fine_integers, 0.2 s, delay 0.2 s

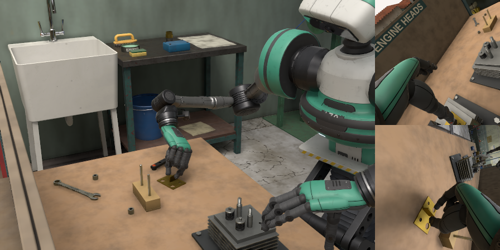R 370 -360 811, 42 5 -91, -13 99 0, 8, tips 15 30 125, 15 63 125, 6 44 74, -9 40 66, -21 39 60. L 503 189 965, 24 -25 -94, -57 75 -35, 96, tips 15 12 123, 21 -106 124, 4 -106 125, -13 -107 122, -28 -104 102. Base. Camera 1060 577 1441, -58 -72 -38, -78 63 -2
37034,-35962,81061,-1734,26985,393,849,1519,2989,12467,1535,6290,12529,592,4386,7385,-948,3995,6577,-2112,3895,5956,50311,18864,96548,-9529,27971,-4857,9600,1505,1196,12310,2112,-10563,12424,397,-10617,12530,-1257,-10692,12153,-2814,-10437,10222,0,0,0

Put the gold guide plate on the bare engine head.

37029,-35987,79680,-1715,26985,391,0,1527,3903,12473,1571,5613,12539,578,4387,7383,-948,3988,6573,-2032,3893,5928,50312,18864,96546,-9529,27972,-4856,9600,1502,1195,12310,2112,-10563,12425,397,-10616,12531,-1257,-10692,12153,-2814,-10436,10223,6,1,-4
